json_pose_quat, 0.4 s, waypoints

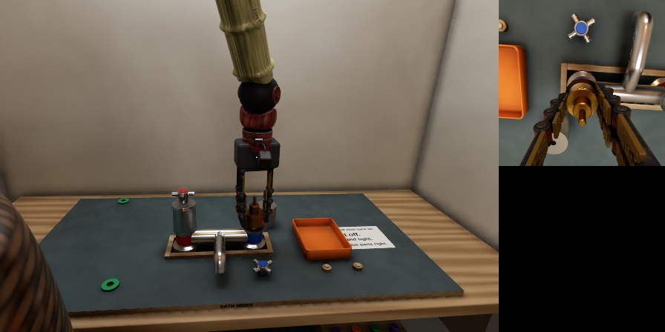R 624 -219 98, 1 1 -100, -35 94 0, 41. Base. Camera -4 -287 448, 93 12 -34, 14 -99 3
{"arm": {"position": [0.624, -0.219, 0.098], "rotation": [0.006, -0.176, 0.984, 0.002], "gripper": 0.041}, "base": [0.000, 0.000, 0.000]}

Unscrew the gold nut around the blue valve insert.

{"arm": {"position": [0.621, -0.217, 0.099], "rotation": [0.004, -0.606, 0.795, -0.001], "gripper": 0.032}}
